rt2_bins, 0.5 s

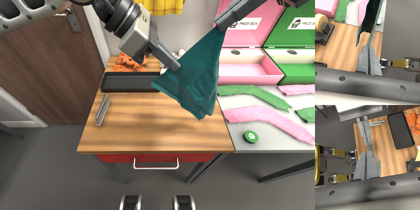R 385 -117 1146, 0 70 -71, 100 0 0, 2. L 384 -36 1058, 0 -71 -70, -100 0 0, 2. Base. Head 0 52. Camera 115 0 1249, 62 0 -79, 0 -100 0

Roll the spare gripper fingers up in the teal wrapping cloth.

0 128 128 128 128 128 128 255 128 141 115 129 128 128 243 128 128 128 128 128
